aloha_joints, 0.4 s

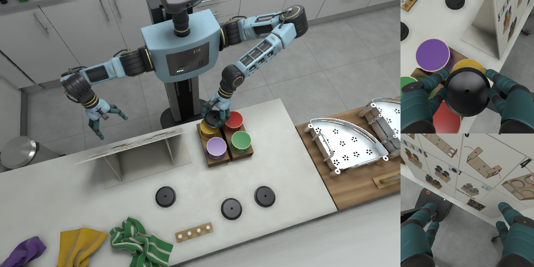R joints 135 112 -92 131 106 -115 90, 287 -404 230, 24 12 -96, 42 -91 -1, 103, tips 19 -60 131, 19 60 132, -19 60 131, -19 -60 131. L joints 133 38 -118 128 -72 44 -72, 382 8 166, 20 -43 -88, -91 -42 0, 60, tips 19 38 131, 19 -38 131, -19 -43 131, -19 43 131. Torso joints 657. Base. Camera 823 -209 1087, -39 14 -91, 36 93 -2
[2.321, 0.659, -2.059, 2.240, -1.249, 0.771, -1.263, 0.53, 0.019, 0.038, 0.131, 0.019, -0.038, 0.131, -0.019, -0.043, 0.131, -0.019, 0.043, 0.131, 2.355, 1.962, -1.605, 2.287, 1.858, -2.002, 1.578, 0.93, 0.019, -0.060, 0.131, 0.019, 0.060, 0.132, -0.019, 0.060, 0.131, -0.019, -0.060, 0.131, 0.657, 0.000, 0.000, 0.000]

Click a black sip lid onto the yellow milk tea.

[2.320, 0.658, -2.059, 2.244, -1.244, 0.773, -1.263, 0.54, 0.019, 0.038, 0.131, 0.019, -0.038, 0.131, -0.019, -0.010, 0.124, -0.019, 0.010, 0.124, 2.356, 1.963, -1.605, 2.288, 1.858, -2.002, 1.578, 0.93, 0.019, -0.060, 0.131, 0.019, 0.060, 0.131, -0.019, 0.060, 0.131, -0.019, -0.059, 0.131, 0.657, 0.000, 0.000, 0.000]
